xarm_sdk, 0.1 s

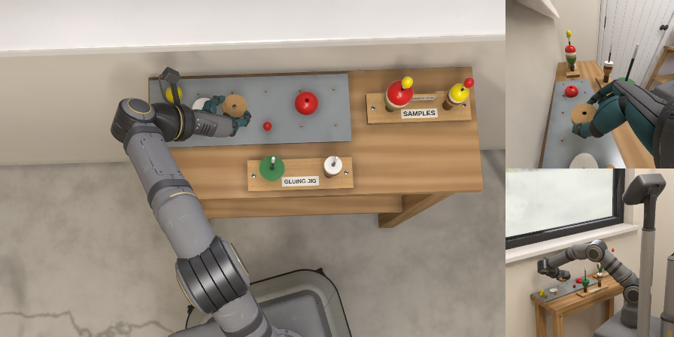R 538 -50 77, 46 -50 -73, -74 -67 0, 27, tips 13 10 104, 12 63 105, 5 38 53. Camera 187 6 1318, 18 -5 -98, -27 -96 -1
arm.set_servo_cartesian([537.6, -50.3, 77.1, -179.8, -42.9, -47.9])
arm.set_gripper_position(289)
arm.move_thumb(12.9, 10.4, 104.4)
arm.move_index(12.4, 63.2, 105.1)
arm.move_middle(5.4, 37.5, 53.3)

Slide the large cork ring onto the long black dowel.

arm.set_servo_cartesian([497.0, -56.5, 138.3, -179.8, -42.9, -41.6])
arm.set_gripper_position(132)
arm.move_thumb(13.0, 18.0, 103.8)
arm.move_index(13.5, 55.9, 104.2)
arm.move_middle(5.4, 37.6, 53.5)
